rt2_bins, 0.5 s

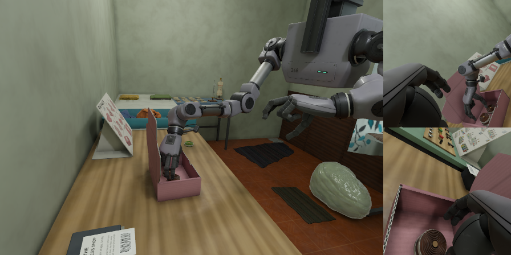R 644 -102 852, 0 0 -100, 64 77 0, 72, tips 15 3 125, 24 90 126, 5 90 126, -11 40 66, -27 38 59. L 443 173 1099, 32 -48 -82, -48 67 -57, 72, tips 15 -3 124, 24 -90 125, 5 -90 125, -11 -40 66, -27 -38 59. Base. Camera 935 536 1256, -47 -83 -31, -88 48 6

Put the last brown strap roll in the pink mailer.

0 107 66 164 128 127 126 64 128 128 128 128 128 128 128 128 128 128 128 128 128 128 128 128 128 128 128 128 128 64 128 128 128 128 128 128 128 128 128 128 128 128 128 128 128 128 128 128
